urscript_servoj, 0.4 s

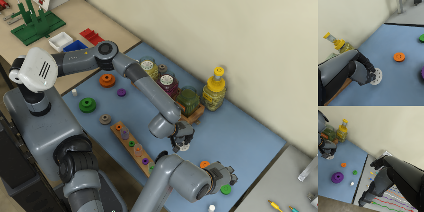R joints -39 76 83 121 100 -97 12, 338 -504 329, 0 0 -100, 100 0 0, 96, tips 17 -13 122, 29 106 123, 6 107 125, -18 107 121. L joints 102 3 -80 70 -118 82 -89, 469 -250 79, 1 -1 -100, -100 0 -1, 3, tips 17 -36 124, 24 -55 125, 6 -57 124, -13 -41 58. Torso joints 548. Base. Camera -1 -706 1207, 35 47 -81, 81 -58 1
servoj([-0.6740, 1.3233, 1.4447, 2.1126, 1.7456, -1.6888, 0.2107]) # right
rq_move(0) # right
set_thumb([0.017, -0.013, 0.122]) # right
set_index([0.029, 0.106, 0.123]) # right
set_middle([0.006, 0.107, 0.125]) # right
set_ring([-0.018, 0.107, 0.121]) # right
servoj([1.7733, 0.0578, -1.3931, 1.2202, -2.0616, 1.4293, -1.5550]) # left
rq_move(246) # left
set_thumb([0.017, -0.036, 0.124]) # left
set_index([0.024, -0.055, 0.125]) # left
set_middle([0.006, -0.057, 0.124]) # left
set_ring([-0.013, -0.041, 0.058]) # left
set_torso([0.548])
set_base([0.000, 0.000, 0.0000])

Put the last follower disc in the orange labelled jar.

servoj([-0.6738, 1.3232, 1.4448, 2.1135, 1.7455, -1.6888, 0.2111]) # right
servoj([1.8163, 0.1881, -1.3424, 1.2795, -2.0008, 1.4578, -1.6367]) # left
rq_move(255) # left
set_thumb([0.018, -0.044, 0.121]) # left
set_index([0.024, -0.052, 0.123]) # left
set_middle([0.006, -0.053, 0.122]) # left
set_base([0.000, 0.000, -0.0001])
